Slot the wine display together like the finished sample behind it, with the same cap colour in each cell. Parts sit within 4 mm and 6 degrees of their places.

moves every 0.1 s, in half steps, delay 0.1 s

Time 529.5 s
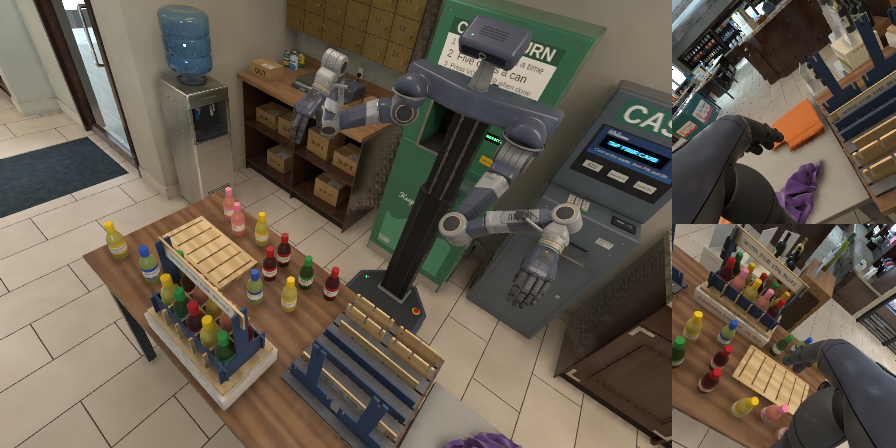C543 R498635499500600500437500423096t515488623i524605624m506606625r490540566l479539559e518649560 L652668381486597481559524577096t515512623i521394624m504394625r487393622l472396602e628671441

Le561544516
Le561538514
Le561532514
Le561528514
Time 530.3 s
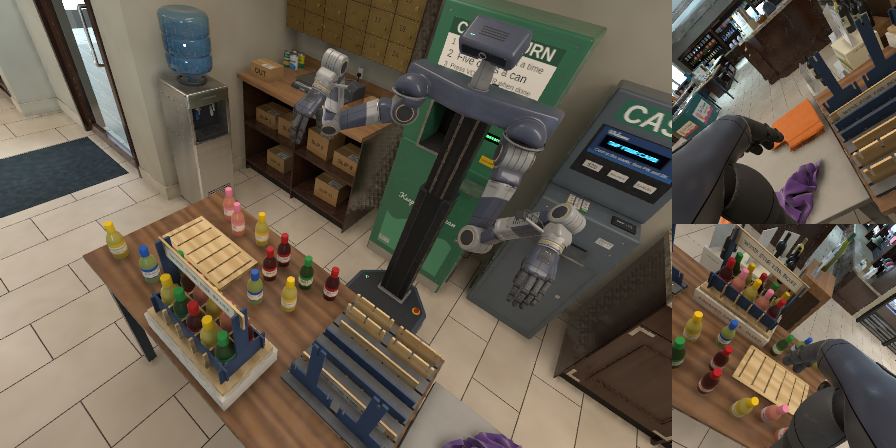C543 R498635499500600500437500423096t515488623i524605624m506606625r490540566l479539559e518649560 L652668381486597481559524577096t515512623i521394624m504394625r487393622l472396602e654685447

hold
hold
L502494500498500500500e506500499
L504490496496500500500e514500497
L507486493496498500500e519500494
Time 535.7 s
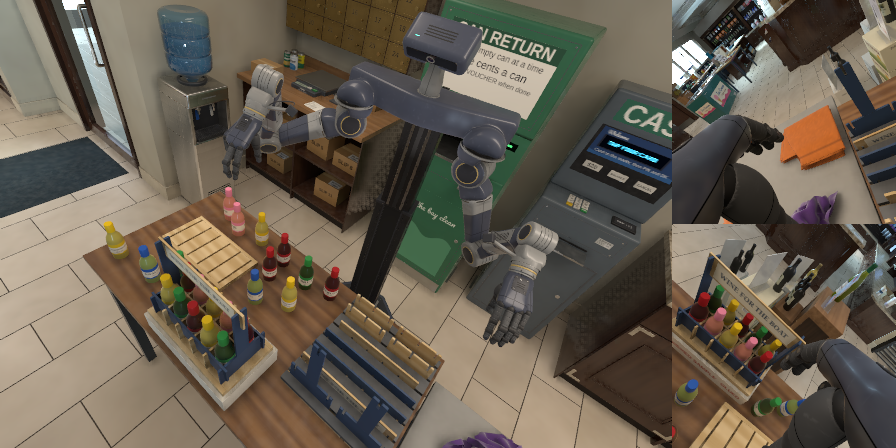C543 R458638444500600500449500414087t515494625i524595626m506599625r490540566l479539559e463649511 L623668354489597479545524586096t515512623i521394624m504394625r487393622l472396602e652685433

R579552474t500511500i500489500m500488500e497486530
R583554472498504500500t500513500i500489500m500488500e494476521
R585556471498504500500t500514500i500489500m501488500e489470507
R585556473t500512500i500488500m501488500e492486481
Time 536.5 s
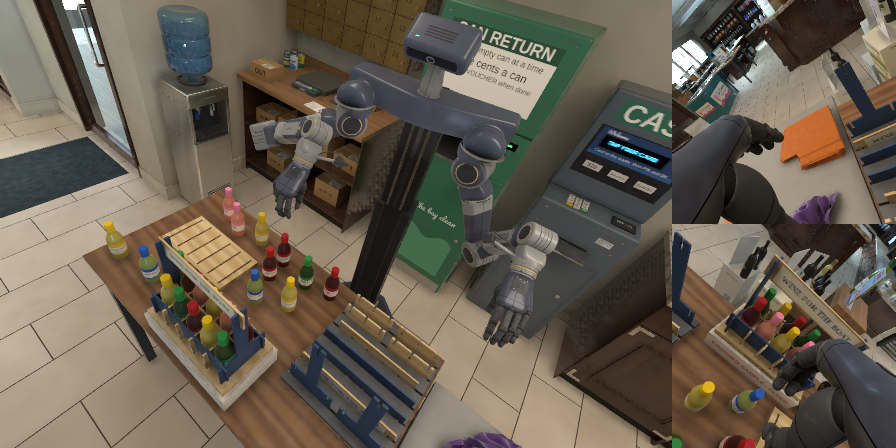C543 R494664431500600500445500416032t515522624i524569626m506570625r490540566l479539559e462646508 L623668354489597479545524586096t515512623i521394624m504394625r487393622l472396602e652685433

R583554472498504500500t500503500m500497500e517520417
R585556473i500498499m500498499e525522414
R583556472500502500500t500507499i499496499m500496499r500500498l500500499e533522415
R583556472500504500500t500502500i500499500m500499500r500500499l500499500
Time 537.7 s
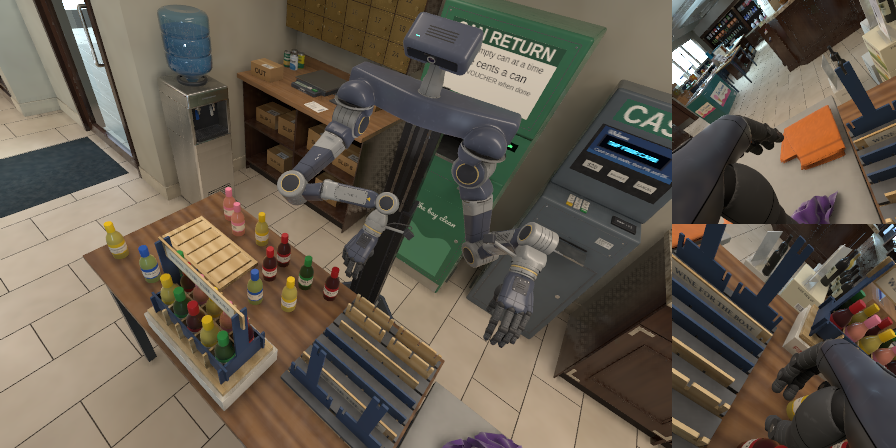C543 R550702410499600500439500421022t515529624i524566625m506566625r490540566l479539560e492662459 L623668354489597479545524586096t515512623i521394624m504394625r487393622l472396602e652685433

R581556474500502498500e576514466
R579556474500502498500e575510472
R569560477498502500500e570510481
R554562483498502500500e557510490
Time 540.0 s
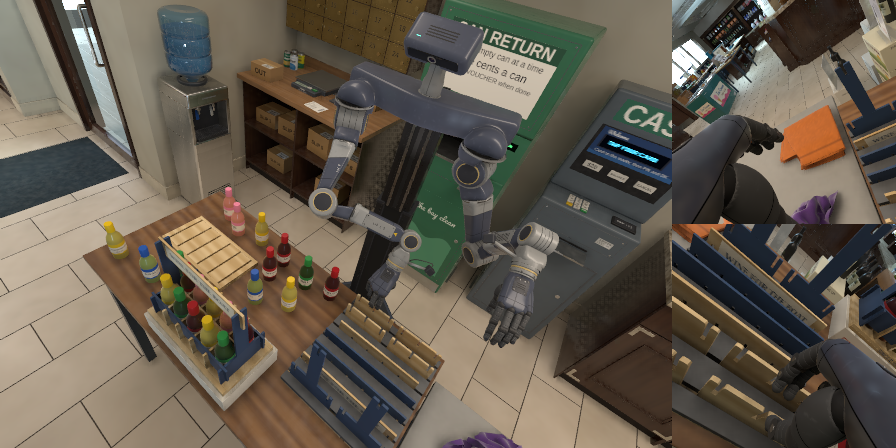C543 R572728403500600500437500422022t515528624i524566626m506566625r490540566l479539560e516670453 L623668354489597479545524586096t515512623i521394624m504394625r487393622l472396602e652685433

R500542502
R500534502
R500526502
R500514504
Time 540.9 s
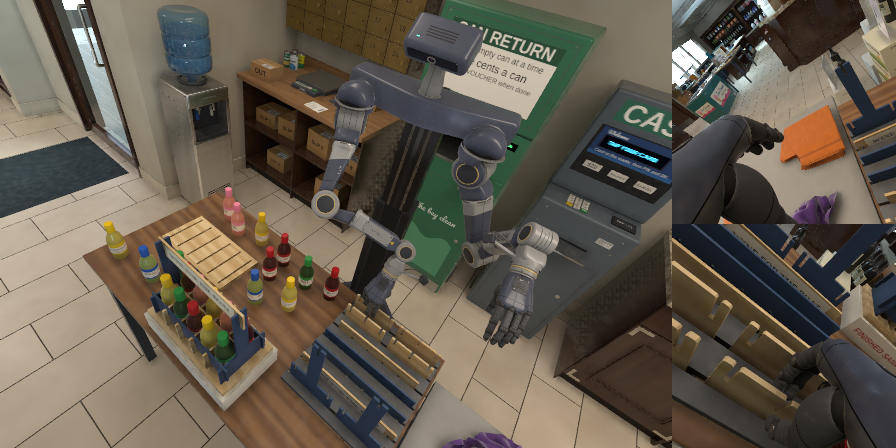C543 R572741404499600500437500422022t515528624i524566626m506566625r490540566l479539560e519672455 L623668354489597479545524586096t515512623i521394624m504394625r487393622l472396602e652685433

Ri500494500m500495500
Rt500503500i500494500m500495500
Rt500503500i500494500m500495500
Ri500494500m500495500
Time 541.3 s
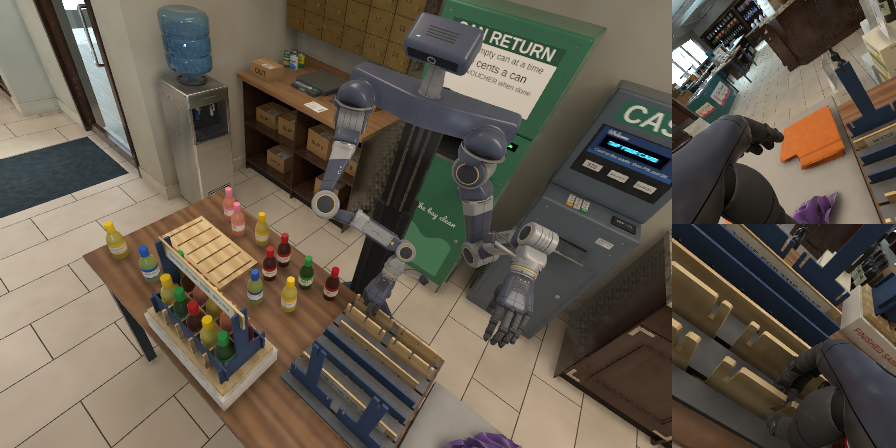C543 R572741404500600500437500422013t515532624i524560626m506561625r490540566l479539560e519672455 L623668354489597479545524586096t515512623i521394624m504394625r487393622l472396602e652685433

Rt500503501i500494500m500495500
Rt500503501i500494500m500495500
Rt500504500m500495500
Rm500499499
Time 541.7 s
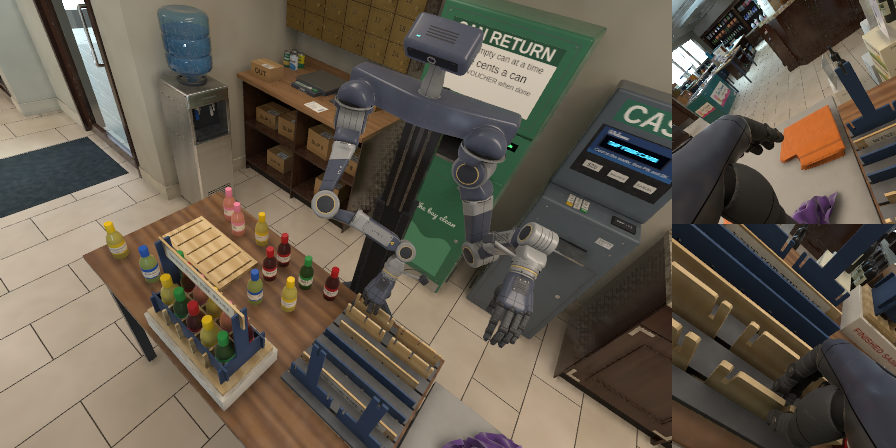C543 R572741404500600500437500422004t515535625i524553626m506554626r490540566l479539560e519672455 L623668354489597479545524586096t515512623i521394624m504394625r487393622l472396602e652685433

Rt501509497i498495498m499498498r500500498l500500498
Rt501515495i498493497m499496497r500500497
Rt502515494i498492496m499495497l501500497
Rt502516494i498490496m500493497r500500497
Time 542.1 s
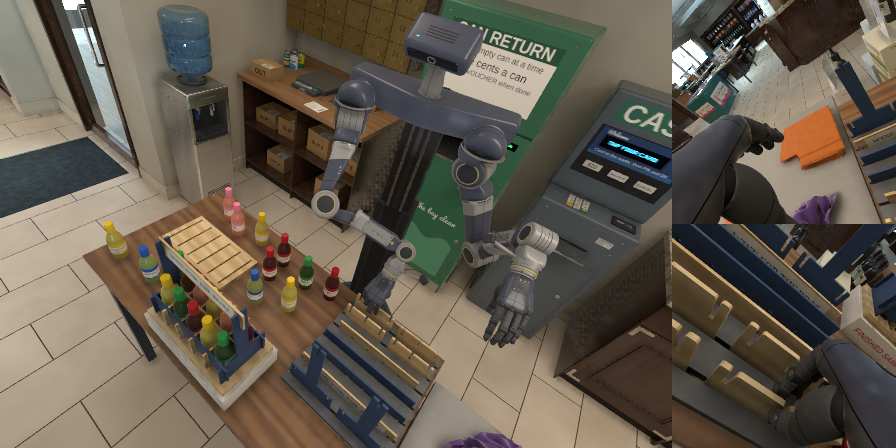C543 R572741404500600500437500422001t515536625i524553626m506553625r490540565l479539558e519672455 L623668354489597479545524586096t515512623i521394624m504394625r487393622l472396602e652685433

R500498502t502515495r500500497l501501498
R500490502m500494498r500500497l500500498
R500480502r500500497l500500498
R498462502r500500497l500500498
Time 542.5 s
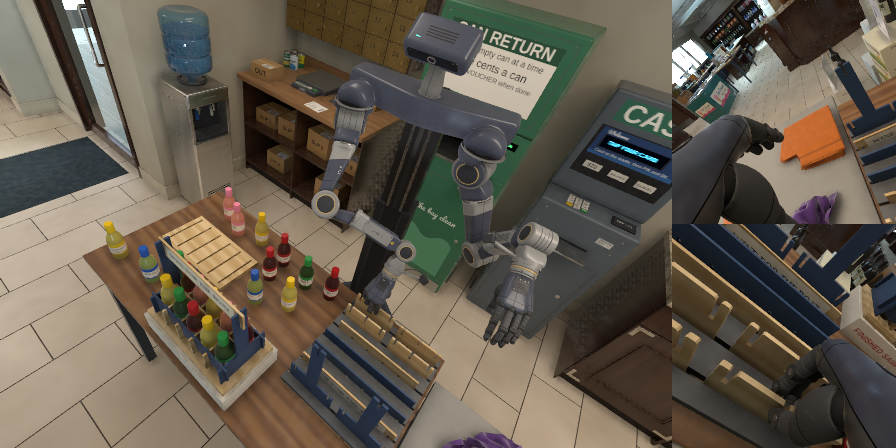C543 R572740404499600500437500422001t515536624i525552626m506552625r490540561l479540555e518672455 L623668354489597479545524586096t515512623i521394624m504394625r487393622l472396602e652685433

R498446504e487484489
R500444504r500501497l500501498e489482487
R500456502e493488489
R498476502e496494496
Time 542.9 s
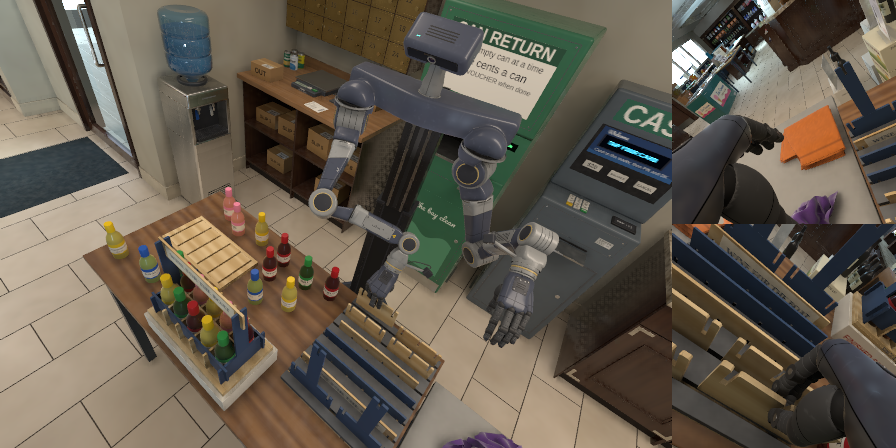C543 R572730404500600500437499422001t515537624i525552626m506552625r491540558l479540553e516670453 L623668354489597479545524586096t515512623i521394624m504394625r487393622l472396602e652685433

Rr499501499l500501499e498498498
hold
hold
R500478504r500502499l500501499
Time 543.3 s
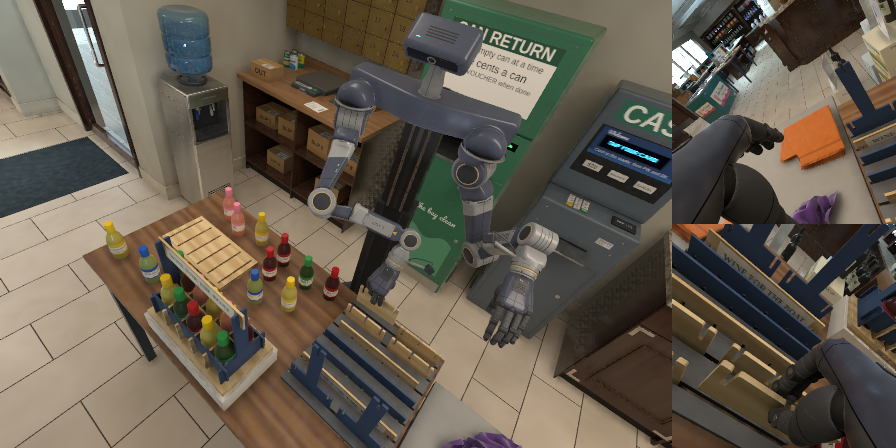C543 R572727404500600500437500422001t515537624i525552626m506552625r490541557l478541552e516669452 L623668354489597479545524586096t515512623i521394624m504394625r487393622l472396602e652685432

R500454504
R500430502
R498412502e494470477
R494402503500502500500e493464475
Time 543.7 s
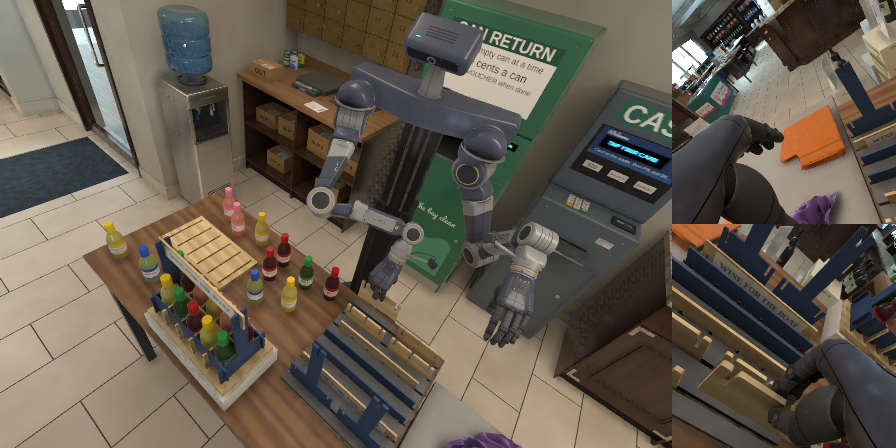C543 R572721404500600500437500422001t515537624i525552626m506552625r490543556l478542551e515667451 L623668354489597479545524586096t515512623i521394624m504394625r487393622l472396602e652685432

R485400507500504500500e490466477
R460414514502510500500e477474488
R434434519502516502500t503516494i496490496e456468494
R413462523502520504500e434448495
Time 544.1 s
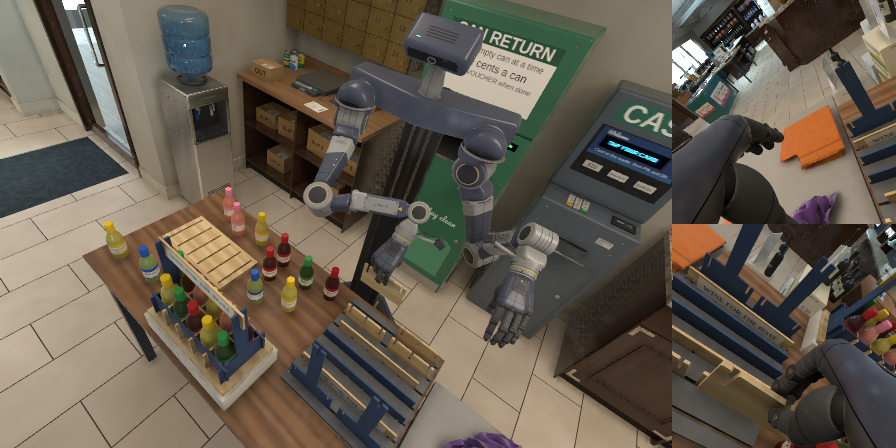C543 R567697405500600500434500425000t515537624i525552626m506552625r490543556l478542551e511660446 L623668354489597479545524586096t515512623i521394624m504394625r487393622l472396602e652685433

R401486528504522504500e421440504
R396496530504524504500e418450518
R397500528504524504500e425462528
R399500528503524506500e428460533
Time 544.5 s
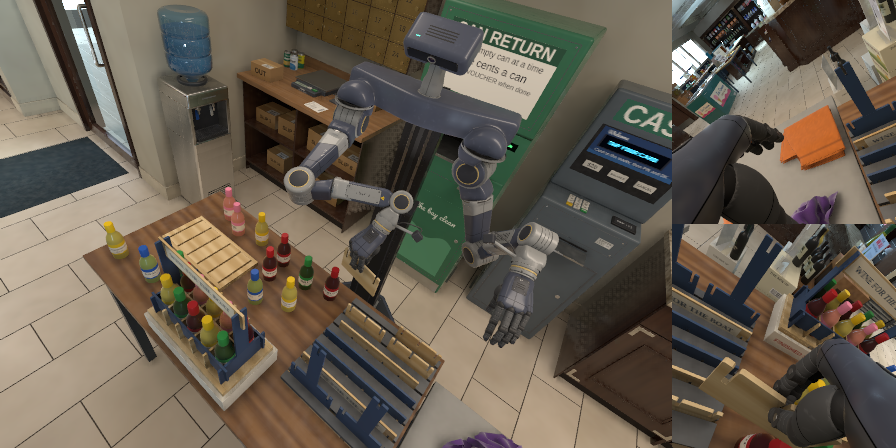C543 R547692410497600502423499437000t515537624i524552626m506552625r490543556l478542551e495649448 L623668354489597479545524586096t515512623i521394624m504394625r487393622l472396602e652685433

R399500528503524506500e430444533
R399500528504524504500e434428533
R399500528504524504500e440422536
R399498528504524504500e448424541
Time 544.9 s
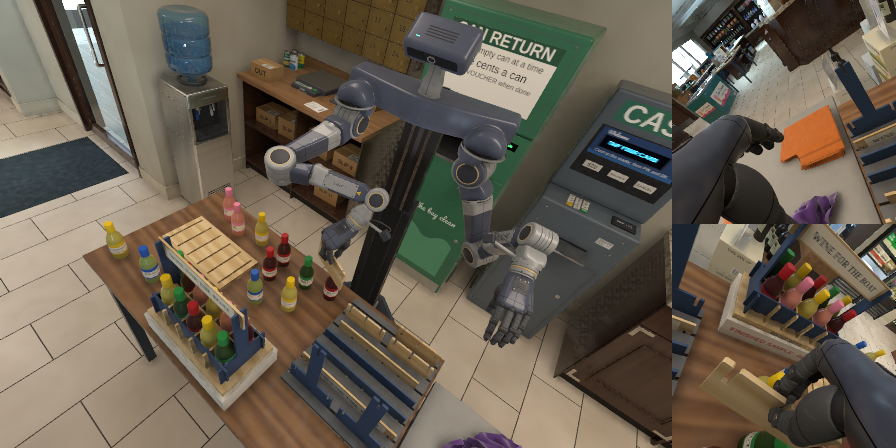C543 R524693415494600505412497452000t515537624i524552626m506552625r490543556l478542551e479637456 L623668354489597479545524586096t515512623i521394624m504394625r487393622l472396602e652685433

R398498530504522504500e452446551
R398498530504524504500e456468560
R398500530504524504500e461480562
R400500532503524506500e465486563
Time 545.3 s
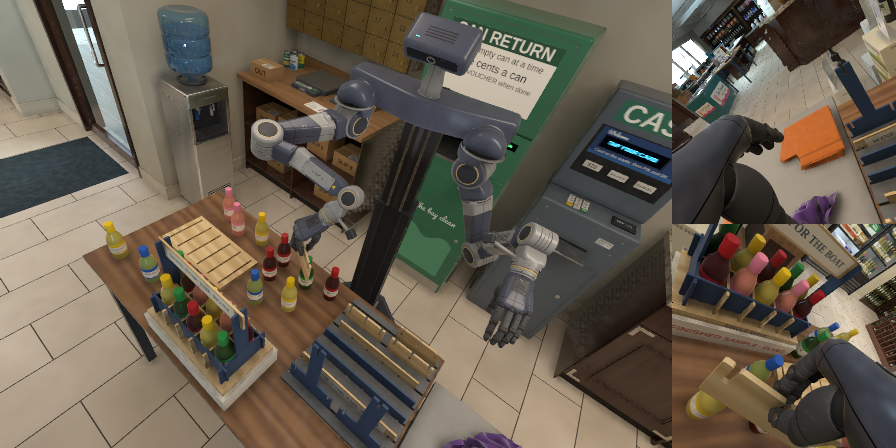C543 R501693421492599508405495469000t515537624i524552626m506552625r490543556l478542551e468625467 L623668354489597479545524586096t515512623i521394624m504394625r487393622l472396602e652685433

R402500536503524506500e472488561
R403498540501524506500e473486566
R405498543501524506500e477486564
R407498547504526504500e482488562
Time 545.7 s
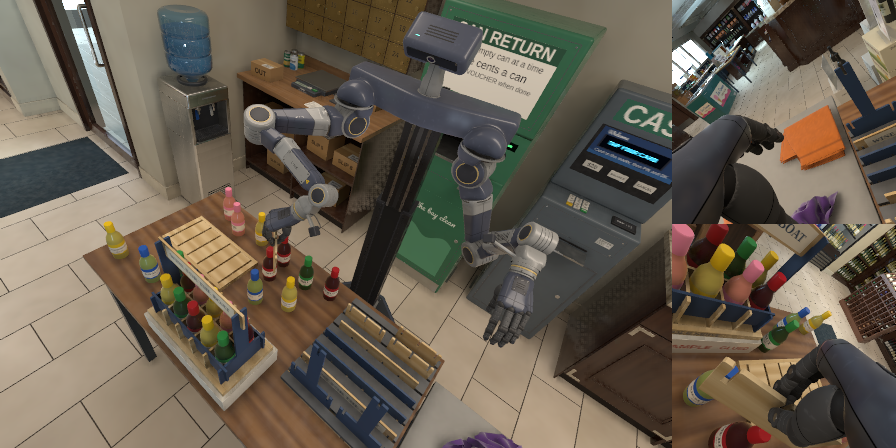C543 R481693428490599512402492484000t515537624i524552626m506552625r490543556l478542551e461622482 L623668354489597479545524586096t515512623i521394624m504394625r487393622l472396602e652685433

R409498549504526504500e486488559
R410500553503526506500e491488553
R412500555501526506500e493490552
R414500557501526506500e495492552
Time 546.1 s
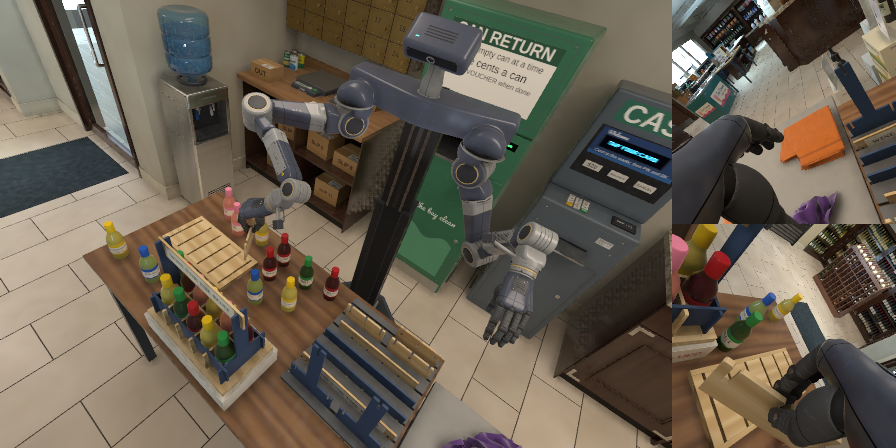C543 R458693440490598517401488506000t515537624i524552626m506552625r490543556l478542551e457619495 L623668354489597479545524586096t515512623i521394624m504394625r487393622l472396602e652685433

R413500559503526506500e497494544
R415498560503526506500e498496540
R415498560503524506500e500494536 Le500498498
R415500562503524506500e501496530
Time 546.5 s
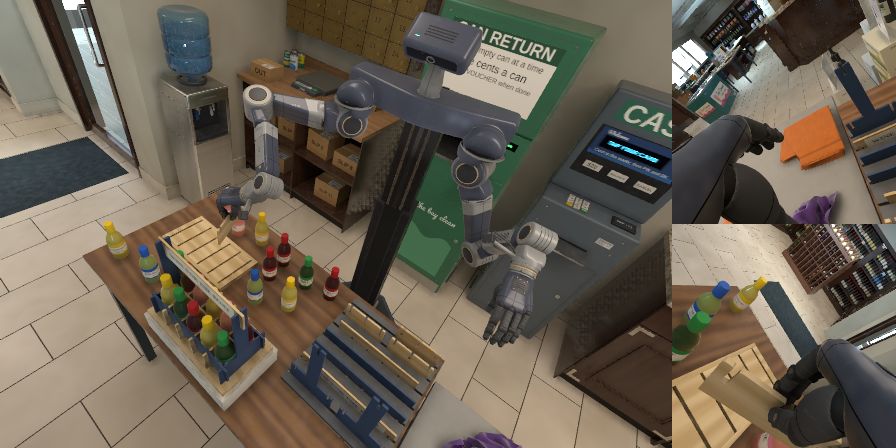C543 R438693452489597521405484526000t515537624i524552626m506552625r490543556l478542551e457618506 L623668354489597479545524586096t515512623i521394624m504394625r487393622l472396602e652684433

R415498560502526504500e502500524
R415496560502526504500e500502516
R415500560503526506500e501506510 Le500498500
R417510560503526506500e498514500
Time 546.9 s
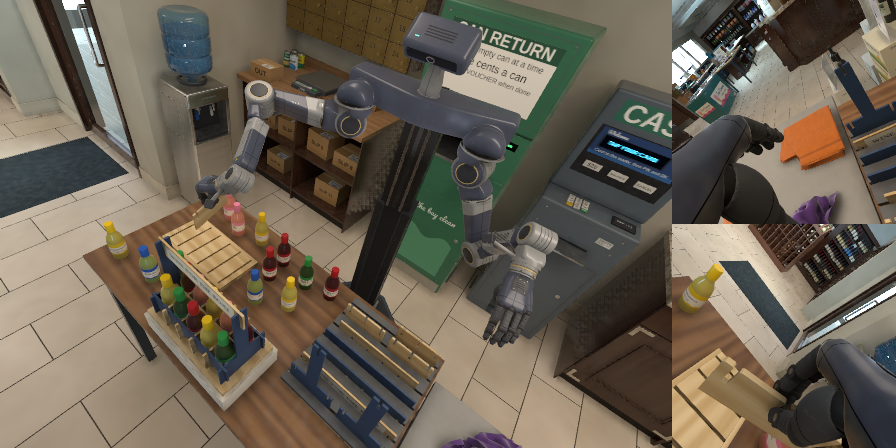C543 R421693464491597524411481541000t515537624i524552626m506552625r490543556l478542551e457617513 L623668354489597479545524586096t515512623i521394624m504394625r487393622l472396602e652684433

R424524555501524506500e500526496
R439550542502518504500e500540482
R461580528502512504500e501556470
R483596512
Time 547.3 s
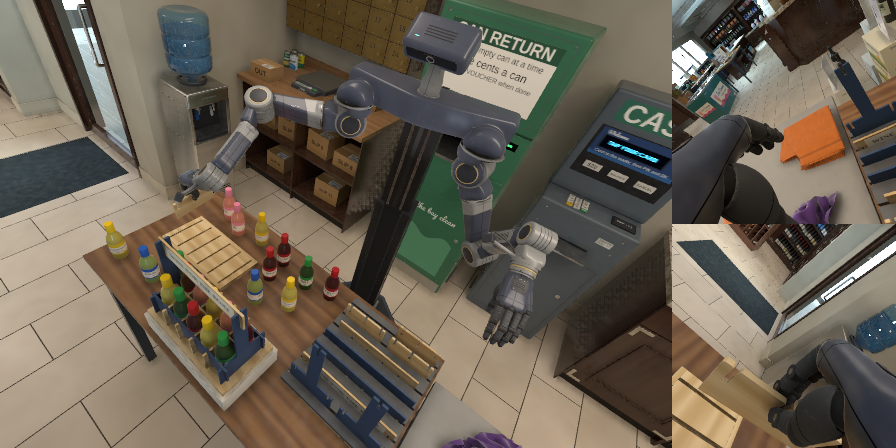C543 R403697477492596528421477557000t515537624i524552626m506552625r490543556l478542551e457623512 L623668354489597479545524586096t515512623i521394624m504394625r487393622l472396602e652685433

R498602504
R504598498
R506588499e514558461
R506568499
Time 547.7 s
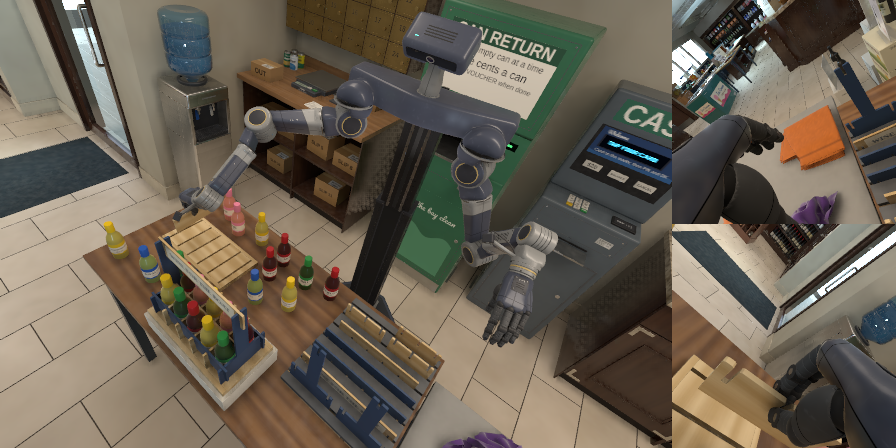C543 R398719480492595529424476560000t515537624i524552626m506552625r490543556l478542551e459638505 L623668354489597479545524586096t515512623i521394624m504394625r487393622l472396602e652685433

R504544498
R504520500500500500500
hold
hold
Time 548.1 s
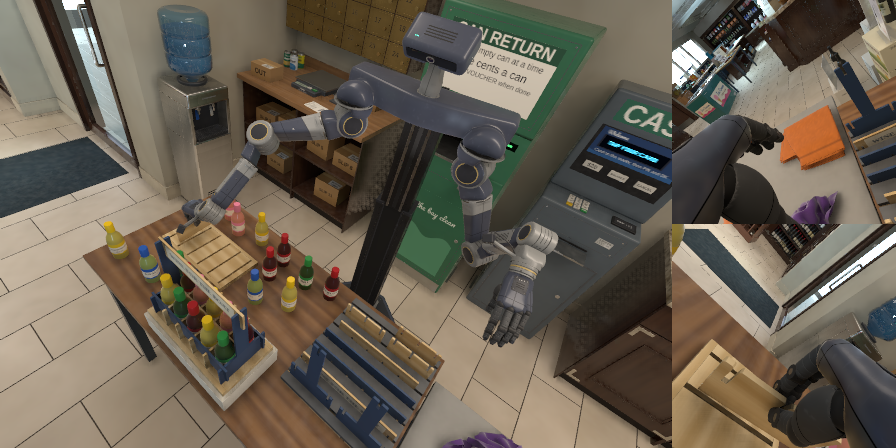C543 R399732479492595529424475560000t515537624i524552626m506552625r490543556l478542551e461645500 L623668354489597479545524586096t515512623i521394624m504394625r487393622l472396602e652685433

R502498502
hold
R502502502502498502500
R502506500502494504500
R502508500503494506500
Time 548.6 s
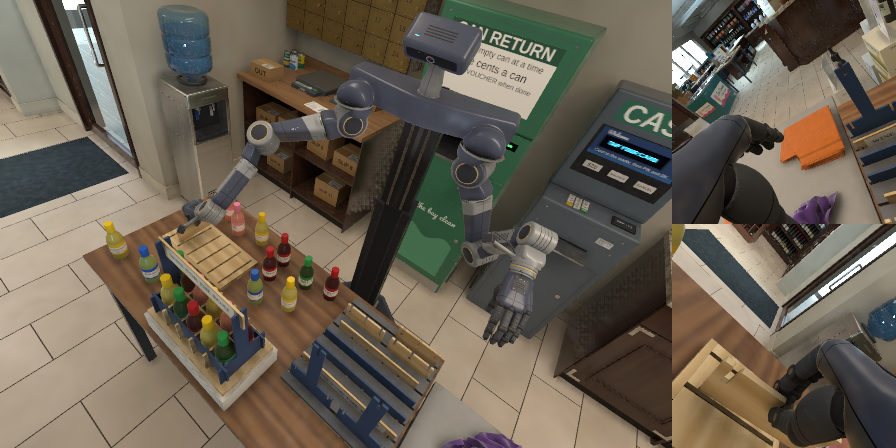C543 R399733479491595529424475559000t515537624i524552626m506552625r490543556l478542551e462645500 L623668354489597479545524586096t515512623i521394624m504394625r487393622l472396602e652685433

R502506502503494506500
R502508502
R502508502502498502500
R506506499
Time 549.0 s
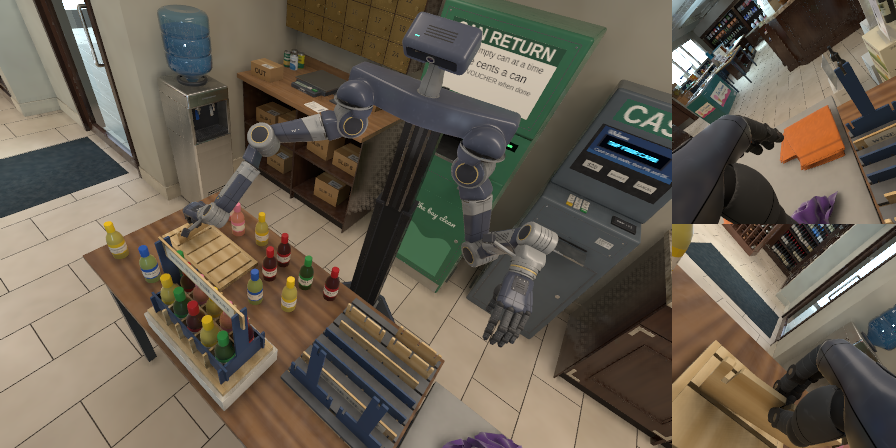C543 R399735479487594531422471556000t515537624i524552626m506552625r490543556l478542551e462646500 L623668354489597479545524586096t515512623i521394624m504394625r487393622l472396602e652685433

R508502497
R506500499498500498500
R502500500496500496500
R498498504493500493500
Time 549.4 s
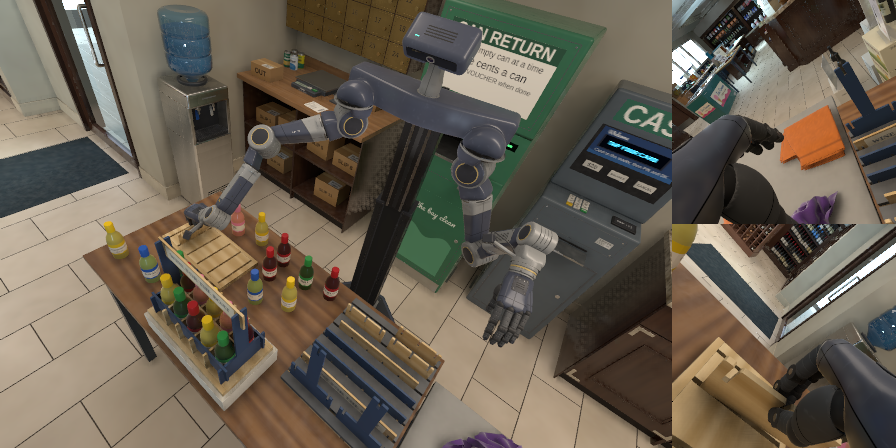C543 R400736479487594531422471555000t515537624i524553626m506552625r490543556l478542551e463647499 L623668354489597479545524586096t515512623i521394624m504394625r487393622l472396602e652685433

R493498505491502491500t502515495i498488496m500496498
R491498507491502491500
R493498505493500491500
R493498505493500491500
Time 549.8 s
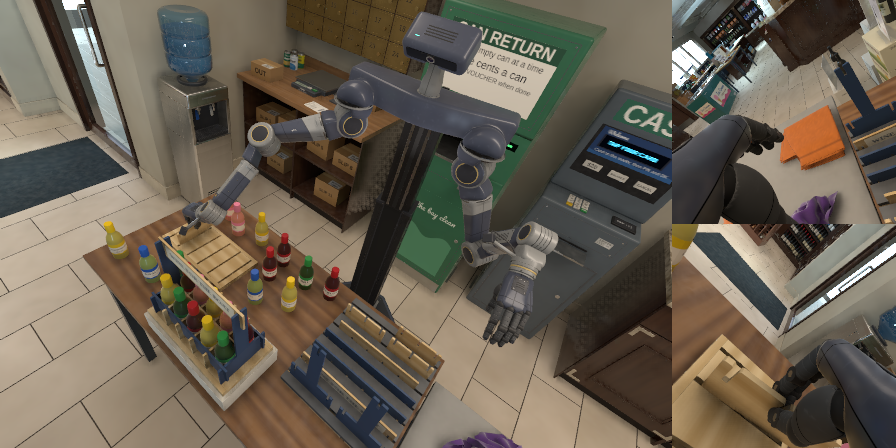C543 R398736479493596526421479557000t515537624i525552626m507552625r490543556l478542551e462646502 L623668354489597479545524586096t515512623i521394624m504394625r487393622l472396602e652685433

R493500505491502489500
R493500505491502489500
R493500505491502491500
R493498507493500491500
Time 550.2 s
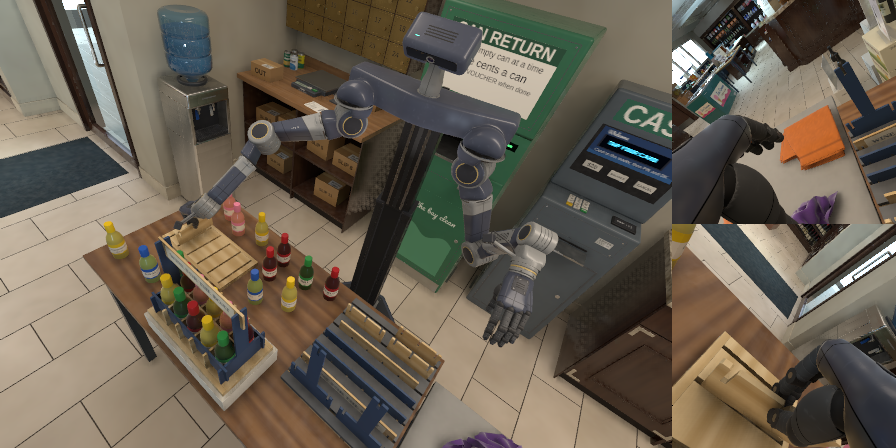C543 R397736480500598520420487559000t516536625i525551626m507552625r490543556l478542551e462646504 L623668354489597479545524586096t515512623i521394624m504394625r487393622l472396602e652685433

R495498508493500493500
hold
R502498502498500498500
hold
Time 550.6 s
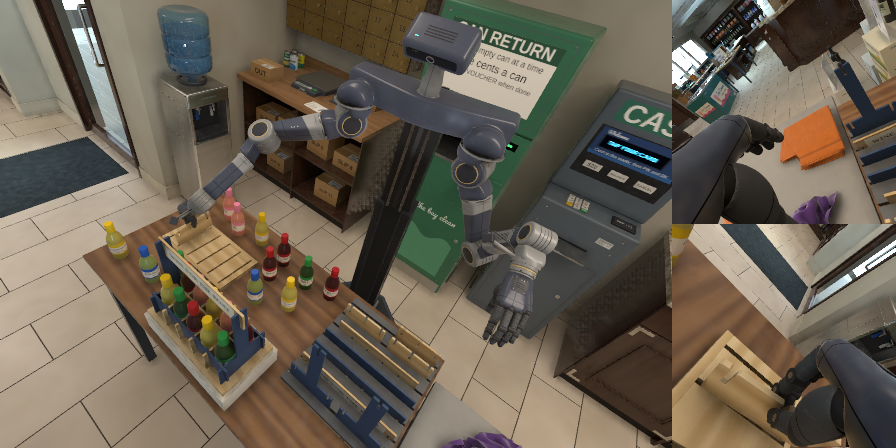C543 R395737481506599515420495560000t516536625i525551626m507552625r490543556l478542551e462646505 L623668354489597479545524586096t515512623i521394624m504394625r487393622l472396602e652685433

hold
hold
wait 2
R504498502
Rt503517494i495489495m499497499
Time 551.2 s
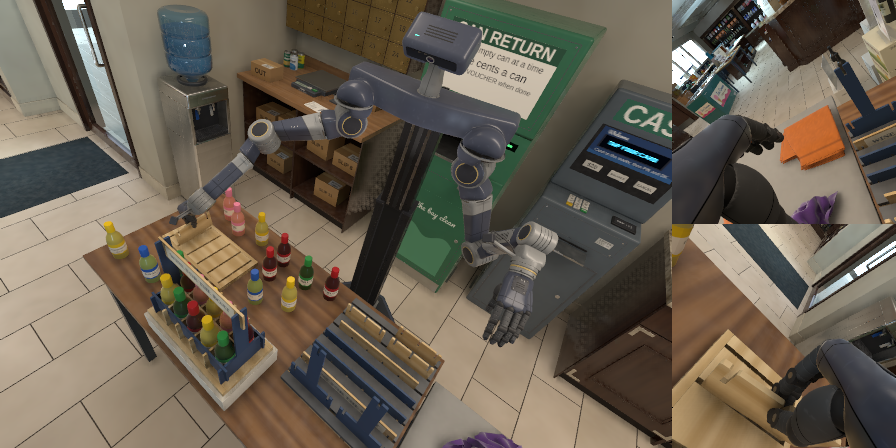C543 R395737481506599515420496560000t516536625i525551626m507552625r490543556l478542551e462646505 L623668354489597479545524586096t515512623i521394624m504394625r487393622l472396602e652685433

hold
hold
hold
R502498500498500500500
R500498500496502500500e497494494
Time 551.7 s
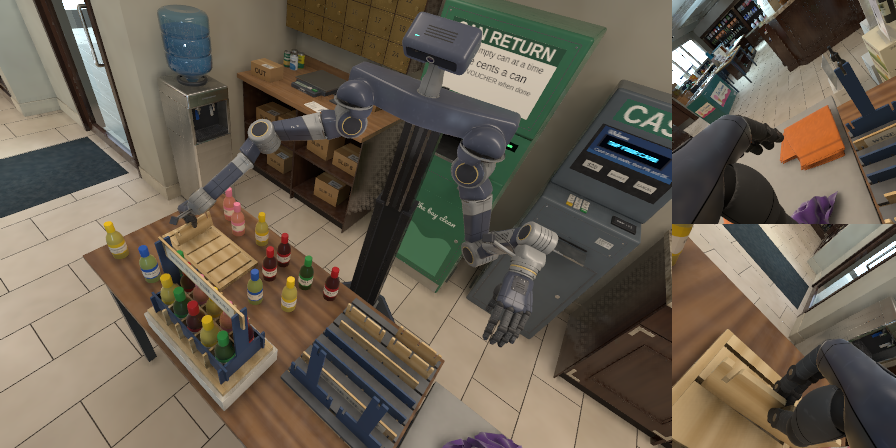C543 R396737481506599515420496560000t515537624i523552626m506552625r490543556l478542551e462646506 L623668354489597479545524586096t515512623i521394624m504394625r487393622l472396602e652685433

R498498500494502499500
R496498500494502499500
R498500502494502499500
R498500500494500499500
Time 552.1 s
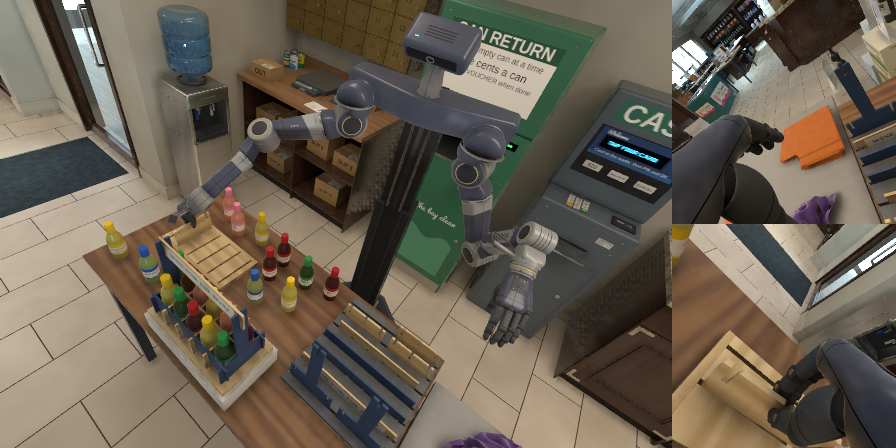C543 R395737481507599511421499561000t515537624i523552626m506552625r490543556l478542551e461645506 L623668354489597479545524586096t515512623i521394624m504394625r487393622l472396602e652685433

R500500502494500499500
R500500502492502499500
R504502504492500501500
R505504507493500505500
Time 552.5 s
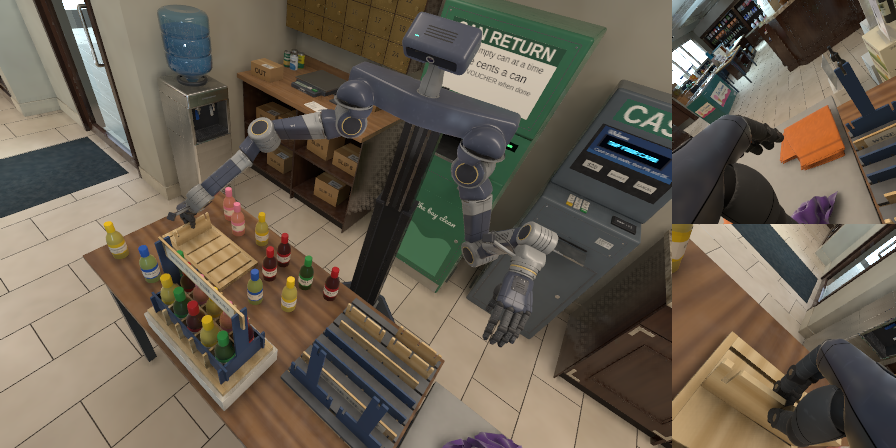C543 R394737480508600506421502562000t515537624i523552626m506552625r490543556l478542551e462645507 L623668354489597479545524586096t515512623i521394624m504394625r487393622l472396602e652685433

R506506505495500506500
R506508505496500504500
R506508505496500504500
R506506505496500504500
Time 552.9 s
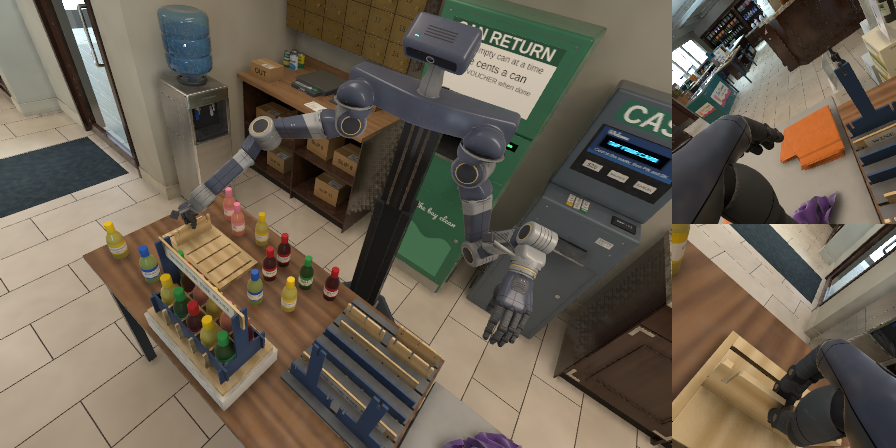C543 R395739481505600502421502562000t515537624i523552626m506552625r490543556l478542551e462646511 L623668354489597479545524586096t515512623i521394624m504394625r487393622l472396602e652685433

hold
R504500502
hold
Rt503516495i498489496
Rt502512496i499492497m500497499
Rt501504499i499497499m500499500
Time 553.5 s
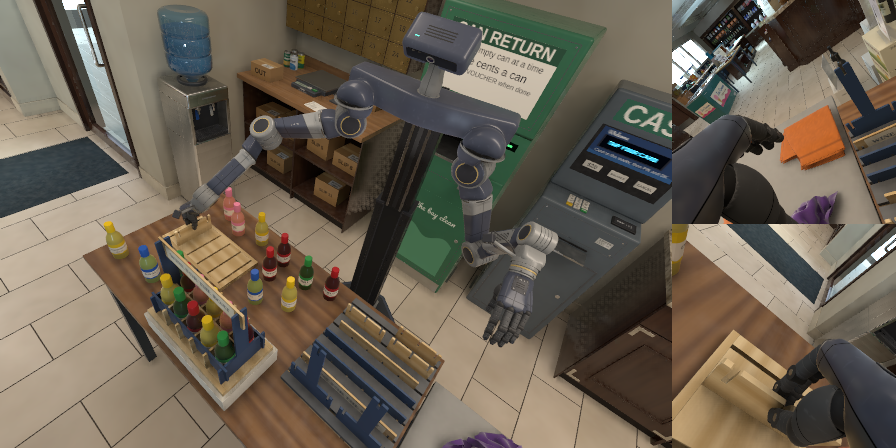C543 R395740482503600500421502562000t515537624i524552626m506552625r490543556l478542551e462646512 L623668354489597479545524586096t515512623i521394624m504394625r487393622l472396602e652685433

Rt500499500i499501500m500501500
Rt500498500i499502500m500502500
R502496502t500497500i500504500m500503500
R500480502t500496500i500505500m500504500
R502458500t500490500i499513500m500511500r500498504l501498503
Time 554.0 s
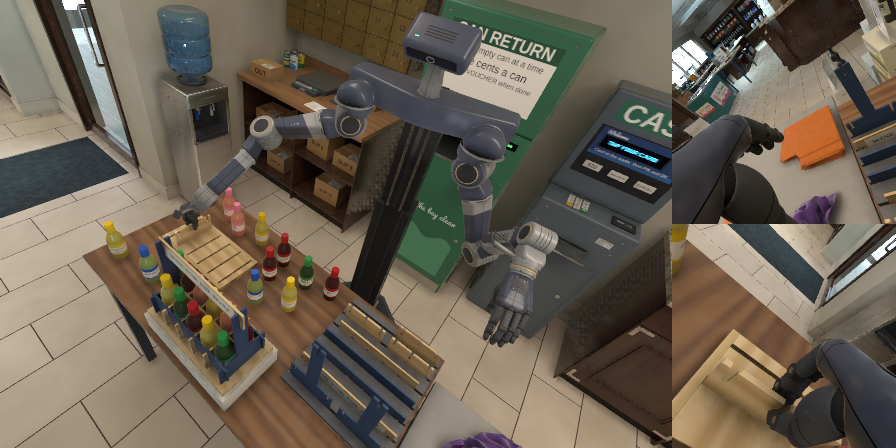C543 R395740482503600500421502562005t515534625i523554626m506554626r490543556l478542551e462646513 L623668354489597479545524586096t515512623i521394624m504394625r487393622l472396602e652685433

R519442490500496500500t500494500i500510500r500499504l501497504
R540438480500492500500t500497500i500507499r500498507l500498504e491456531
R566450469500486500500r500500504e495458532
R585466458500482500500r500500504l501498503e498470524
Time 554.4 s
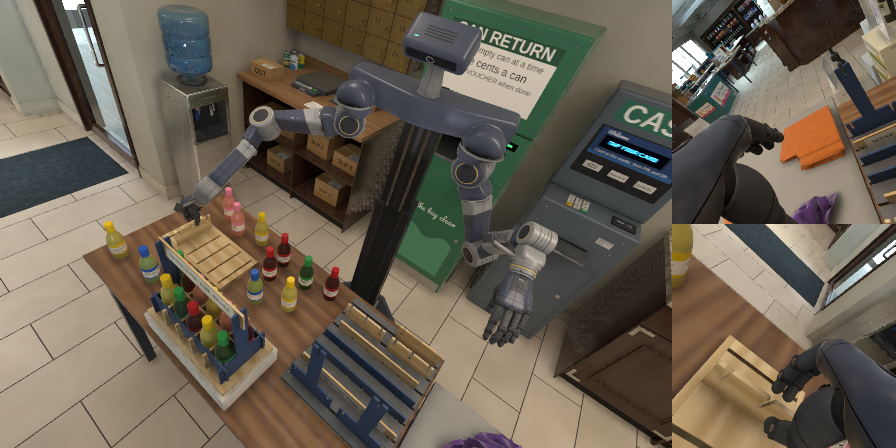C543 R399729479503600501419502559023t515527625i523565626m506565626r490541560l478540554e461639519 L623668354489597479545524586096t515512623i521394624m504394625r487393622l472396602e652685433

R593474453500480500500r500500502l501499503e498480516
R593474451500480500500r500500502e497482506
R593474453498480498500r500500502e496486496
R591476453498480498500l500500501e497490494
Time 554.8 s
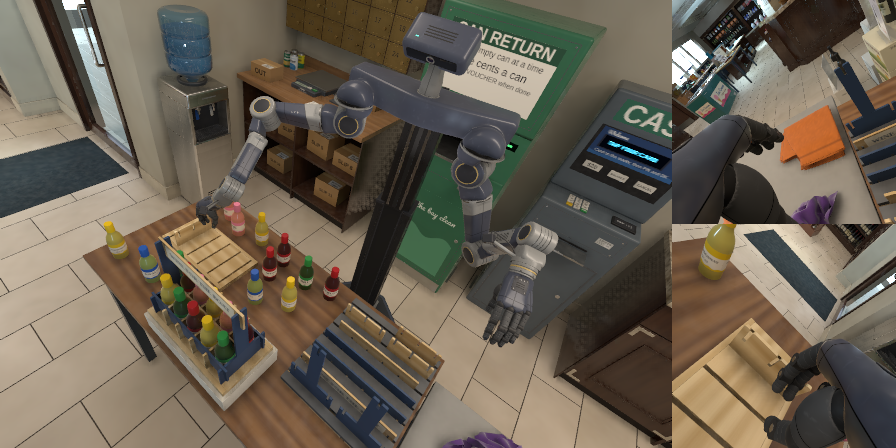C543 R419722469502600501412501547023t515528625i523566625m506565626r490541564l479539558e460633523 L623668354489597479545524586096t515512623i521394624m504394625r487393622l472396602e652685433

R591476453500480500500r500499501l500500501e495494485
R593474453500480500500r500499501l500500501e494496477
R593474453500478500500e493494469
R591476453500480500500e492496461
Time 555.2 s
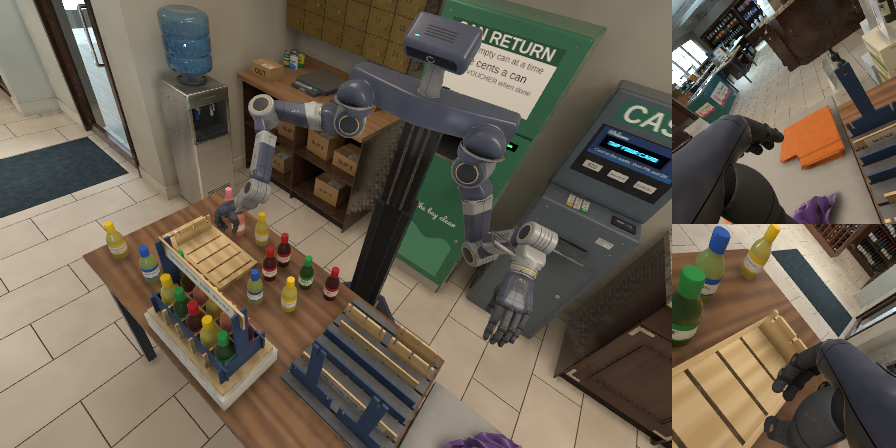C543 R436718460502600501406501534023t515528625i523566625m506565626r490541566l479539559e459631520 L623668354489597479545524586096t515512623i521394624m504394625r487393622l472396602e652685433

R591476453500480498500e495504455
R591476453500480498500e497508447
R591474453498480500500e498506443
R591476455498480500500e501506436
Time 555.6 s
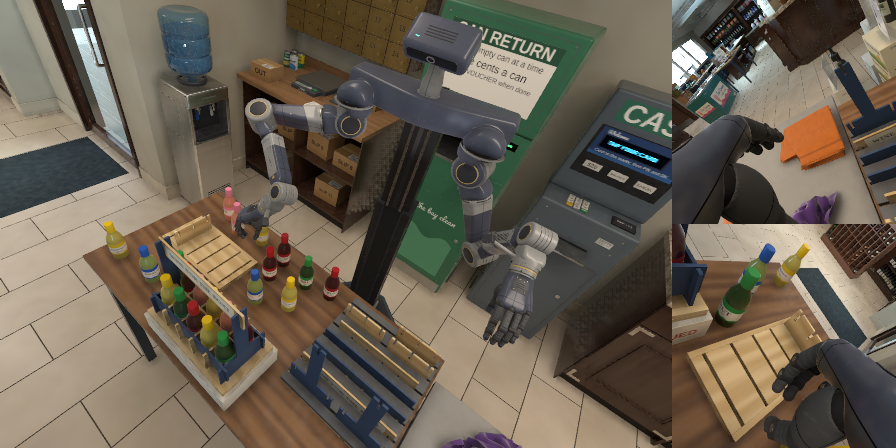C543 R459711448502600501401502517023t515528625i523566625m506565626r490540566l479539559e458631510 L623668354489597479545524586096t515512623i521394624m504394625r487393622l472396602e652685433

R587476457500480500500e503506432
R579478460500482500500e507508434
R561484470500488500500e507508448
R542490482500492498500
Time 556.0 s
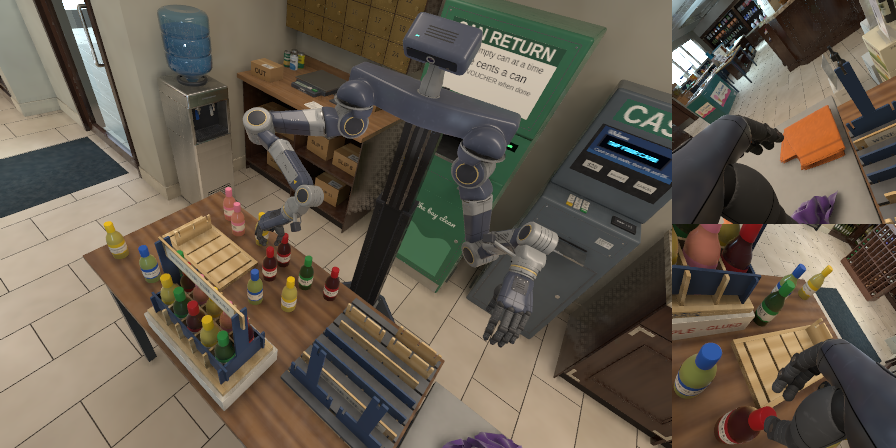C543 R478706438501600501400501502023t515528625i523566625m506565626r490540566l479539559e459633496 L623668354489597479545524586096t515512623i521394624m504394625r487393622l472396602e652685433

R521496492
R504498500500498500500
hold
hold
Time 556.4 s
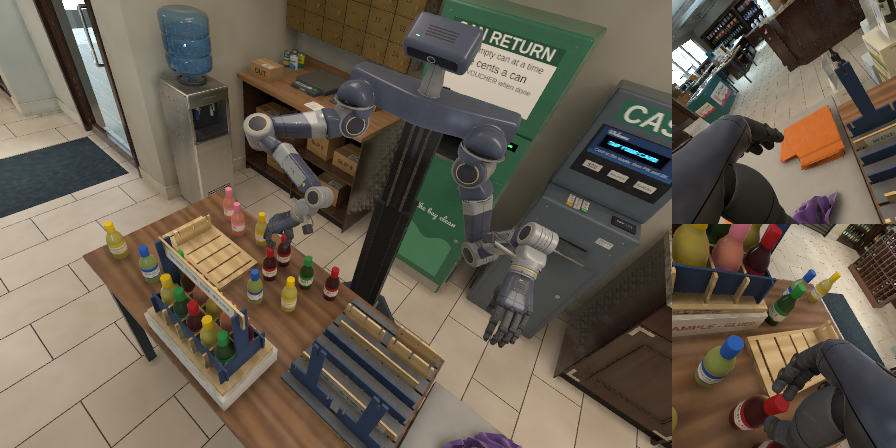C543 R484705435501600501400501498023t515528625i523566625m506565626r490540566l479539559e460634491 L623668354489597479545524586096t515512623i521394624m504394625r487393622l472396602e652685433

hold
hold
hold
R500500500
hold
